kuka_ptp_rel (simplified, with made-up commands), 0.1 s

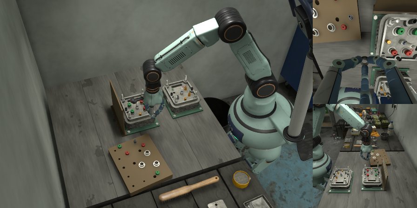R joints 12 17 103 4 51 104, 447 -86 135, -1 3 -100, -47 -88 -2, 16, tips 0 -16 147, 13 8 146, -14 8 146. Torso joints 238. Base. Camera 791 885 1287, -24 -64 -73, -94 34 1

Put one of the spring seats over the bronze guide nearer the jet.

PTP_REL {A1 2.31, A2 -2.08, A3 3.22, A4 0.98, A5 -0.65, A6 -0.35}
GRIP(1.0)
